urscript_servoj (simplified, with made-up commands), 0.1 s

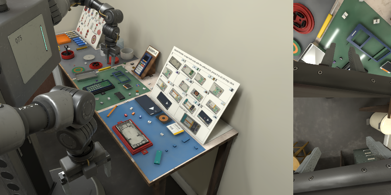R joints 111 50 -122 131 -70 0 -146, 400 -329 179, 0 0 -100, 73 68 0, 110. L joints 105 93 -129 121 -77 -13 1, 236 554 82, -13 6 -99, 88 -46 -14, 32. Torso joints 785. Base. Camera 613 -728 797, -10 80 -60, 99 12 0
right: servoj([1.9293, 0.8813, -2.1234, 2.2847, -1.2167, -0.0005, -2.5560])
right: rq_move(0)
left: servoj([1.8311, 1.6148, -2.2601, 2.1201, -1.3495, -0.2248, 0.0172])
left: rq_move(181)
set_torso([0.785])
set_base([0.000, 0.000, 0.0000])

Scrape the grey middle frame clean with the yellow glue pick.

right: servoj([1.9306, 0.8811, -2.1234, 2.2857, -1.2174, 0.0001, -2.5549])
left: servoj([1.6283, 1.6946, -2.1332, 2.0670, -1.2780, -0.3078, -0.4255])
left: rq_move(202)
